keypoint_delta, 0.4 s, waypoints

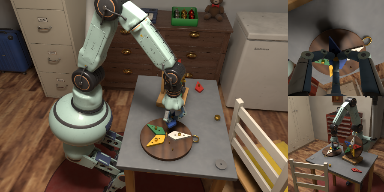R 128 748 733, 4 100 -2, 40 -3 -91, 9, tips 0 -13 131, 11 6 132, -11 6 132. Base. Camera 828, 0 64 77, 100 0 0

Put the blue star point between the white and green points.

R498514500495500496488501512t500505497i493495495m507496495
